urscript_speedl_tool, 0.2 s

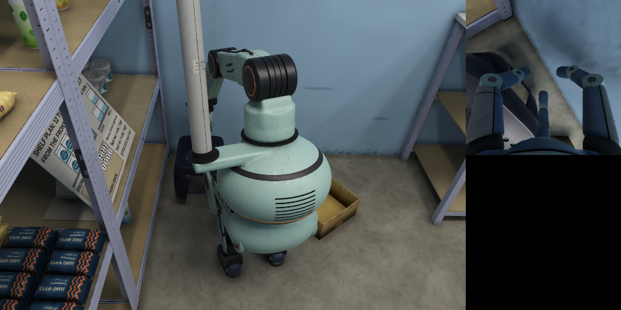R -133 1171 1533, -15 91 38, 87 -6 49, 50, tips 0 -33 147, 29 16 147, -29 17 147. Base. Camera 1393, 1 66 75, 100 -2 0

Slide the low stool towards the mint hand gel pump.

speedl(in_tool([-0.030, -0.004, 0.070, 0.00, 0.00, 0.00]), a=5)
rq_move(165)
set_thumb([0.000, 0.000, 0.000])
set_index([0.000, 0.000, 0.000])
set_middle([0.000, 0.000, 0.000])
set_base([0.000, 0.000, 0.00])
